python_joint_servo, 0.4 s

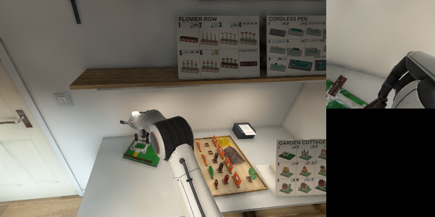R joints -20 47 76 -58 43 67, 806 189 87, 2 -1 -100, 91 -42 3, 2, tips 24 49 154, 26 81 157, 9 64 89, -14 61 80, -31 60 72. Torso joints 536. Base. Camera 32 150 823, 84 -7 -54, -9 -100 0
arm.servo_j([-0.356, 0.819, 1.335, -1.013, 0.748, 1.177])
arm.gripper.move(0.002)
arm.move_thumb(0.024, 0.049, 0.154)
arm.move_index(0.026, 0.081, 0.157)
arm.move_middle(0.009, 0.064, 0.089)
arm.move_ring(-0.014, 0.061, 0.080)
arm.move_little(-0.031, 0.060, 0.072)
torso.move(0.536)
base.move(0.000, 0.000, 0.000)

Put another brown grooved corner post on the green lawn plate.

arm.servo_j([-0.352, 0.827, 1.332, -1.016, 0.741, 1.182])
arm.gripper.move(0.000)
arm.move_thumb(0.025, 0.056, 0.151)
arm.move_index(0.027, 0.074, 0.154)
arm.move_ring(-0.015, 0.061, 0.079)
